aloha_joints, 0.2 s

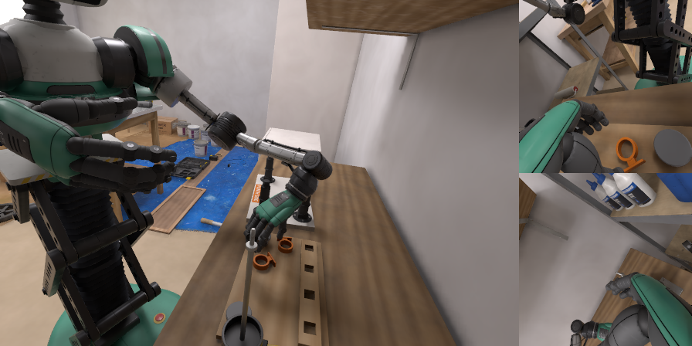R joints 17 16 -4 134 51 -71 94, 459 -52 410, 17 99 -3, 91 -17 -39, 96, tips 15 -12 123, 21 106 124, 4 106 125, -13 107 122, -28 104 102. L joints 49 28 -33 61 78 -104 -101, 499 214 99, 0 0 -100, 47 88 0, 64, tips 15 -7 124, 21 -86 125, 4 -86 125, -13 -86 122, -27 -89 109. Torso joints 316. Base. Camera 748 -215 503, -51 75 -42, 80 59 9
[0.857, 0.482, -0.567, 1.064, 1.354, -1.811, -1.769, 0.66, 0.015, -0.007, 0.124, 0.021, -0.086, 0.125, 0.004, -0.086, 0.125, -0.013, -0.086, 0.122, -0.027, -0.089, 0.109, 0.302, 0.276, -0.067, 2.336, 0.883, -1.240, 1.647, 1.00, 0.015, -0.012, 0.123, 0.021, 0.106, 0.124, 0.004, 0.106, 0.125, -0.013, 0.107, 0.122, -0.028, 0.104, 0.102, 0.316, 0.000, 0.000, 0.000]

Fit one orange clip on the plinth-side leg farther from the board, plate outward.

[0.850, 0.462, -0.584, 1.002, 1.334, -1.778, -1.826, 0.67, 0.015, -0.008, 0.124, 0.021, -0.086, 0.125, 0.004, -0.086, 0.125, -0.013, -0.087, 0.122, -0.027, -0.088, 0.109, 0.302, 0.276, -0.068, 2.336, 0.883, -1.240, 1.647, 1.00, 0.015, -0.012, 0.123, 0.021, 0.106, 0.124, 0.004, 0.106, 0.125, -0.013, 0.107, 0.122, -0.028, 0.104, 0.102, 0.316, 0.000, 0.000, 0.000]
